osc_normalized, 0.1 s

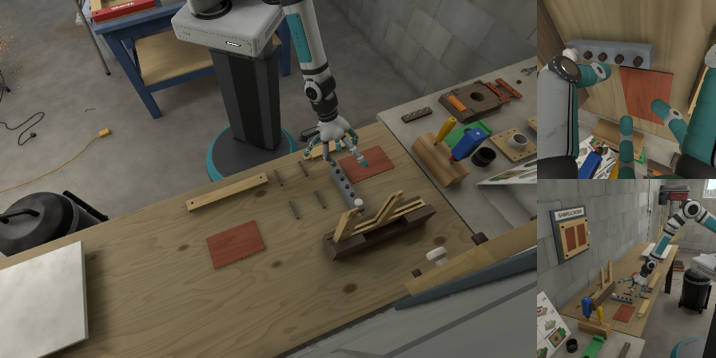R 308 571 110, 18 43 -89, -96 25 -8, 65, tips 0 -41 147, 113 -37 129, 24 32 147, -24 32 147, -113 -37 129. Base. Camera 884 621 906, -44 -26 -86, -40 91 -7

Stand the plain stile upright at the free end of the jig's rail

[-0.052, -0.071, -0.039, -0.120, -0.003, 0.158, 0.18, 0.000, 0.000, 0.000, 0.000, 0.000, 0.000, 0.000, 0.000, 0.000, 0.000, 0.000, 0.000, 0.000, 0.000, 0.000, 0.000, 0.000, 0.000]
